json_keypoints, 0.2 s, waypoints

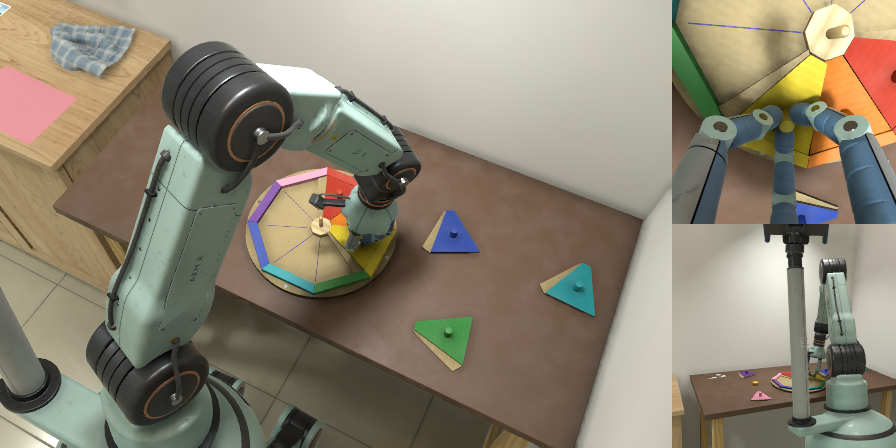R 361 -117 41, -1 16 -99, 100 -6 -2, 8, tips 0 -10 147, 12 7 147, -11 6 146. Base. Camera -188 -351 1025, 48 24 -84, 45 -89 0
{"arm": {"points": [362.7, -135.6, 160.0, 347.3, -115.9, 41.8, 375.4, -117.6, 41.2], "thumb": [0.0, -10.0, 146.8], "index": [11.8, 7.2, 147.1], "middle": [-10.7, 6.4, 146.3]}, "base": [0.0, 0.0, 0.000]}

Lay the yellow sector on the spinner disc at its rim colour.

{"arm": {"points": [362.9, -118.8, 156.0, 352.3, -114.2, 36.2, 372.3, -115.4, 36.0], "thumb": [0.0, -4.0, 143.8], "index": [4.4, 1.1, 142.8], "middle": [-3.6, 3.8, 142.5]}, "base": [-0.6, -0.3, 0.000]}
